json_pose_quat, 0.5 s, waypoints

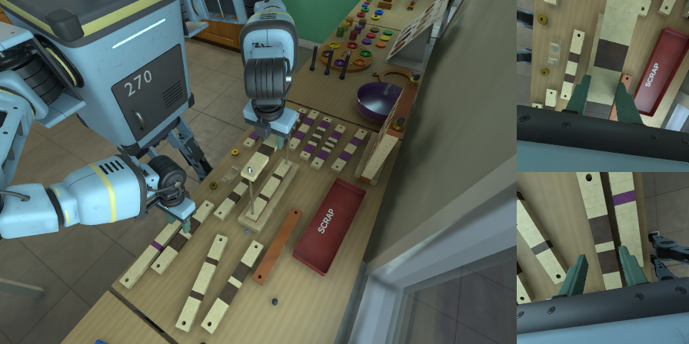R 344 -271 85, 0 -21 -98, -100 0 0, 46. L 504 -4 280, -2 20 -98, 100 2 -1, 35. Base. Camera 700 -384 733, -31 49 -81, 86 51 -2
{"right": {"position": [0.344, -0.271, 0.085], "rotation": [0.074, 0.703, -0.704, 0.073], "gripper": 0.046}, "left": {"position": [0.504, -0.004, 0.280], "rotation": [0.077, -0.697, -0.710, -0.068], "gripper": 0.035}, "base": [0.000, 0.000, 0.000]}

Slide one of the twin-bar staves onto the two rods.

{"right": {"position": [0.344, -0.271, 0.084]}, "left": {"position": [0.504, -0.004, 0.275], "rotation": [0.074, -0.712, -0.695, -0.068], "gripper": 0.026}}
